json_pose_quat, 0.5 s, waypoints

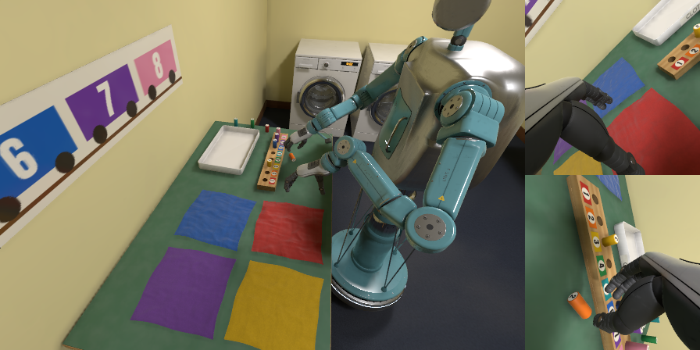R 476 -160 76, 19 -37 -91, 89 45 0, 36, tips 15 21 125, 21 72 126, 4 72 126. L 402 243 193, 0 0 -100, -100 0 0, 96, tips 15 12 123, 21 -106 124, 4 -106 125. Base. Camera 421 899 818, 15 -74 -66, -98 -20 1
{"right": {"position": [0.476, -0.160, 0.076], "rotation": [0.181, 0.514, 0.831, -0.113], "gripper": 0.036, "thumb": [0.015, 0.021, 0.125], "index": [0.021, 0.072, 0.126], "middle": [0.004, 0.072, 0.126]}, "left": {"position": [0.402, 0.243, 0.193], "rotation": [0.000, -0.707, 0.707, 0.000], "gripper": 0.096, "thumb": [0.015, 0.012, 0.123], "index": [0.021, -0.106, 0.124], "middle": [0.004, -0.106, 0.125]}, "base": [0.000, 0.000, 0.000]}

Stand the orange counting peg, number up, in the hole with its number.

{"right": {"position": [0.474, -0.157, 0.017], "rotation": [0.184, 0.510, 0.833, -0.115], "middle": [0.004, 0.073, 0.126]}}
